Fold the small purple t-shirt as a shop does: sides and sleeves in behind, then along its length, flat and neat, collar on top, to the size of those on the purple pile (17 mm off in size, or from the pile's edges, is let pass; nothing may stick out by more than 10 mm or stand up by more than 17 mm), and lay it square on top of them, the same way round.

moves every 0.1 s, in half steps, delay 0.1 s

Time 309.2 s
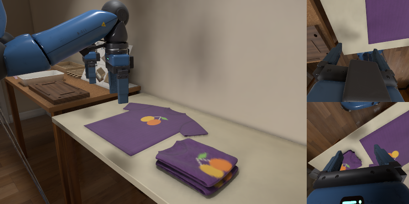C520 R475553408500600500460500592094e415517360 L430562496500600500540500408094e365519452

hold
B502500500
B507499500
B513499500
B519499500
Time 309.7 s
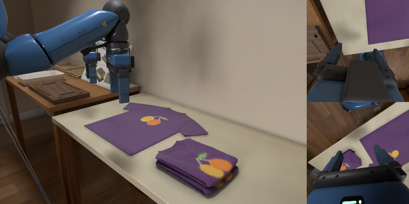C520 R476552409501600500460500592094e417517360 L431562497500600500540500408094e366519452

L506502502 B524498500
B529497501
B532497501
B534498500
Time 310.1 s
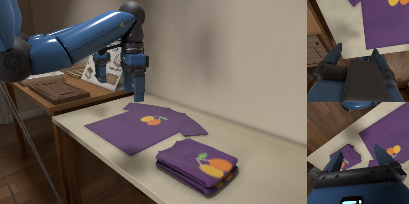C520 R488553413500600500460500592094e426517364 L442562501500600500540500408094e376519456

B534498500
B534497501
B532497501
B530498500
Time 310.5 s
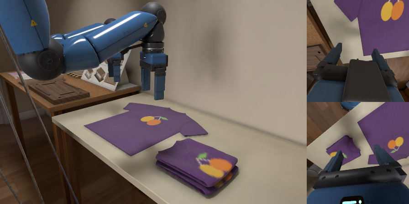C520 R502553418500600500460500592094e441517369 L457562506500600500540500408094e390519461

B526498500
B521498500
B515499500
B509499500
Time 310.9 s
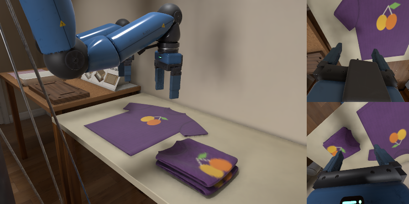C520 R513553422500600500460500592094e452517373 L467562510500600500540500408094e401519465

hold
hold
hold
hold
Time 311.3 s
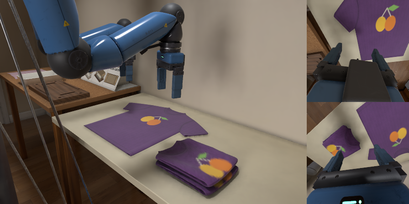C520 R514553422500600500460500592094e454517373 L468562510500600500540500408094e404519465

hold
hold
hold
hold
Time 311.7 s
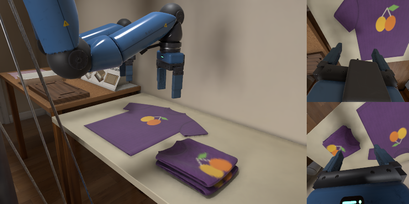C520 R514553422500600500460500592094e454517373 L468562510500600500540500408094e404519465

hold
R498500499 L498500499
R500512500e500512500 L500512500e500512500
R500528500e500530500 L500528500e500530500
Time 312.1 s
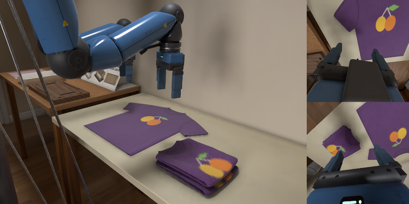C520 R514553422500600500460500592094e454517373 L468562510500600500540500408094e404519465

R500542500e500540500 L500542500e500540500
R500550500e498542499 L500550500e498540499
R500548500e498540499 L500548500e498540499
R500540500e500540500 L500540500e500540500
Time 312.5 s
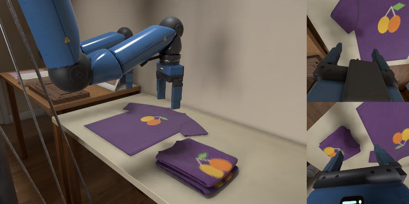C520 R514563422500600500460500592094e454525373 L468573510500600500540500408094e403526465

R500538500e500540500 L500538500e500540500
R500536500e500540500 L500536500e500540500
R500526500e502540501 L500526500e502540501
R500510500
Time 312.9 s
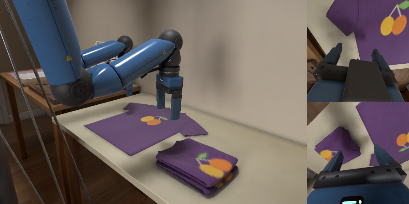C520 R514571422500600500460500592094e454534373 L468580510500600500540500408094e403535465

hold
hold
hold
hold
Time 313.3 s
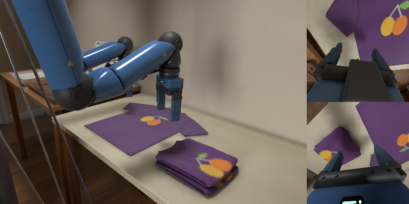C520 R514572422500600500460500592094e454536373 L468581510500600500540500408094e404538465

B501499500
B503491500
B507479500
B509474500
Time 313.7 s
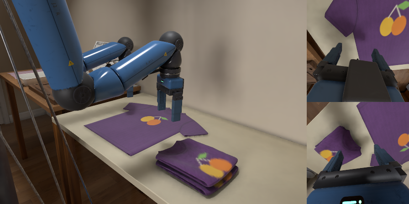C520 R515572421501600500460500592094e455536372 L470582509500600500540500408094e405538464

B507481500
B502493503
B500500514
B499502530
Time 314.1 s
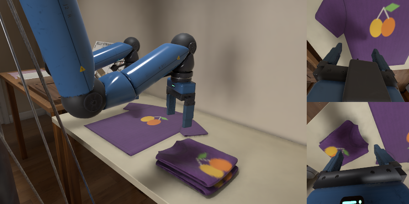C520 R522573414499600501459499591094e461536366 L476581502499600501541501409094e410538458

B499502545
B500501556
B501499562
B500498565
